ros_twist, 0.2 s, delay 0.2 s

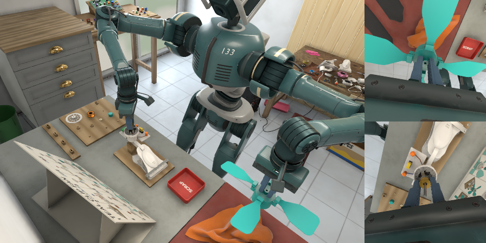R 425 -126 972, -1 0 -100, 75 67 0, 23. L 387 415 1076, -1 -1 -100, 2 -100 1, 13. Base. Camera 821 459 1615, -58 -47 -67, -68 73 7

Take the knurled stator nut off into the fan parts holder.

right_twist: {linear: {x: 0.001, y: 0.002, z: 0.001}, angular: {x: 0.01, y: -0.06, z: 2.11}}
right_gripper: {position: 0.000}
left_twist: {linear: {x: 0.000, y: 0.000, z: 0.000}, angular: {x: 0.00, y: 0.00, z: 0.00}}
left_gripper: {position: 0.000}
cmd_vel: {linear: {x: 0.000, y: 0.000}, angular: {z: 0.00}}
